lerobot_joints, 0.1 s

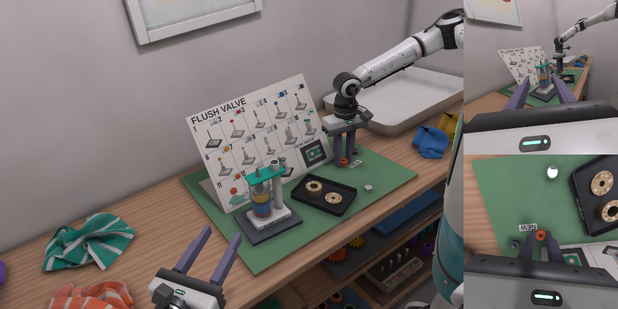R joints 91 66 -112 106 -96 70 -98, 418 -349 32, 0 0 -100, 66 75 0, 28. L joints 55 59 -79 74 -2 68 -116, 503 186 174, 15 -99 -1, -99 -15 0, 60. Torso joints 356. Base. Camera 163 523 682, 53 -65 -55, -83 -54 -15
{"right_j1.pos": 91.1, "right_j2.pos": 66.3, "right_j3.pos": -111.7, "right_j4.pos": 106.4, "right_j5.pos": -95.8, "right_j6.pos": 70.0, "right_j7.pos": -97.8, "right_grip.pos": 22, "left_j1.pos": 54.9, "left_j2.pos": 59.0, "left_j3.pos": -79.5, "left_j4.pos": 73.8, "left_j5.pos": -2.1, "left_j6.pos": 67.6, "left_j7.pos": -115.7, "left_grip.pos": 47, "t1.pos": 355.6, "forward.pos": 0.0, "left.pos": 0.0, "turn_left.pos": 0.0}

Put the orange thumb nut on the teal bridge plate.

{"right_j1.pos": 94.1, "right_j2.pos": 66.4, "right_j3.pos": -109.6, "right_j4.pos": 108.1, "right_j5.pos": -93.6, "right_j6.pos": 74.4, "right_j7.pos": -100.9, "right_grip.pos": 17, "left_j1.pos": 55.5, "left_j2.pos": 57.5, "left_j3.pos": -79.9, "left_j4.pos": 76.1, "left_j5.pos": -4.2, "left_j6.pos": 63.1, "left_j7.pos": -114.7, "left_grip.pos": 58, "t1.pos": 355.7, "forward.pos": -0.1, "left.pos": 0.0, "turn_left.pos": 0.0}
